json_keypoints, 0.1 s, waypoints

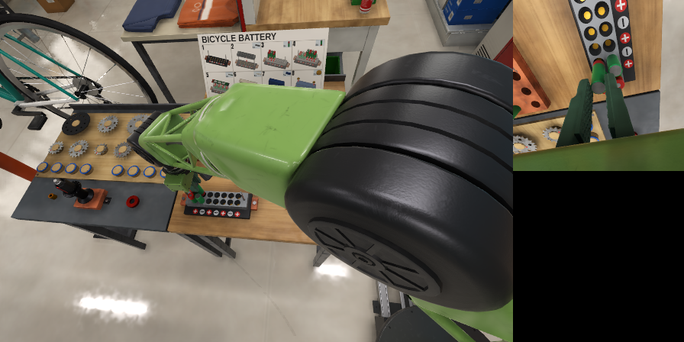R 985 202 98, 0 0 -100, -64 77 0, 17. Camera 595 225 727, 41 -25 -88, -69 -71 -12
{"arm": {"points": [984.4, 202.4, 217.6, 996.4, 187.8, 97.7, 972.8, 216.2, 97.5]}}

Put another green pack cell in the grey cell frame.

{"arm": {"points": [982.7, 202.4, 208.1, 993.1, 191.1, 88.2, 974.3, 213.4, 88.0]}}
